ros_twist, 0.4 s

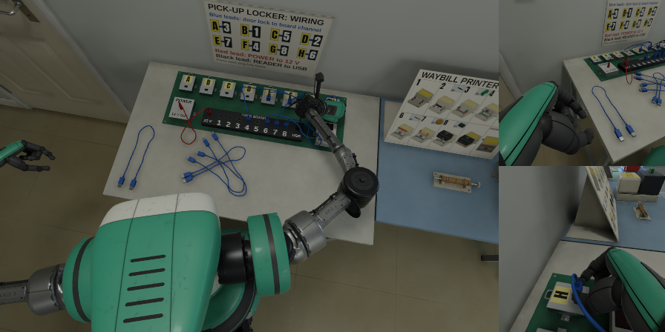R 580 -566 72, 53 -28 -80, -41 -91 4, 2, tips 15 36 124, 15 61 125, 7 45 63, -10 43 56, -22 42 51. L 424 431 215, -19 -58 -79, -92 38 -5, 9, tips 15 -29 124, 15 -64 126, 7 -43 74, -10 -40 66, -21 -39 59. Base. Camera 43 -156 1061, 32 -4 -95, -14 -99 0

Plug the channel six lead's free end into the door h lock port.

right_twist: {linear: {x: 0.001, y: -0.001, z: -0.006}, angular: {x: 0.00, y: -0.01, z: 0.02}}
right_gripper: {position: 0.000}
right_thumb: {thumb_x: -0.005, thumb_y: -0.034, thumb_z: 0.017}
right_index: {index_x: -0.008, index_y: 0.032, index_z: 0.017}
right_middle: {middle_x: 0.000, middle_y: 0.000, middle_z: 0.000}
right_ring: {ring_x: 0.000, ring_y: 0.000, ring_z: 0.000}
right_little: {little_x: 0.000, little_y: 0.000, little_z: 0.000}
left_twist: {linear: {x: 0.000, y: 0.000, z: 0.000}, angular: {x: 0.00, y: 0.00, z: 0.00}}
left_gripper: {position: 0.009}
left_thumb: {thumb_x: 0.000, thumb_y: 0.000, thumb_z: 0.000}
left_index: {index_x: 0.000, index_y: 0.000, index_z: 0.000}
left_middle: {middle_x: 0.000, middle_y: 0.000, middle_z: 0.000}
left_ring: {ring_x: 0.000, ring_y: 0.000, ring_z: 0.000}
left_little: {little_x: 0.000, little_y: 0.000, little_z: 0.000}
cmd_vel: {linear: {x: 0.000, y: 0.000}, angular: {z: 0.000}}
